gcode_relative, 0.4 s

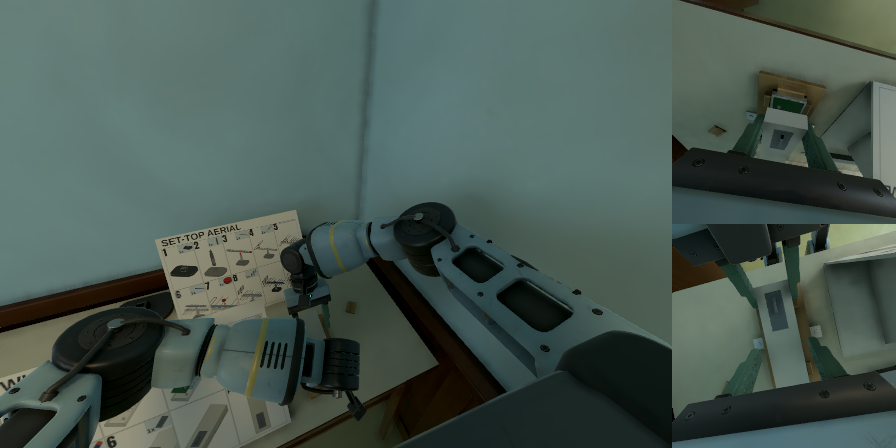R 460 -75 98, -37 -3 -93, -7 100 -1, 66. L 373 -82 70, 42 3 -91, -7 100 0, 51. Base. Camera 115 -27 668, 79 -25 -56, -31 -95 0

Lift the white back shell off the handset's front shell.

T1 G91 G1 X2.4 Y0.3 Z7.1
T2 G91 G1 X-56.1 Y3.6 Z3.2 A0.4 B-0.1 C-0.5 S41.2
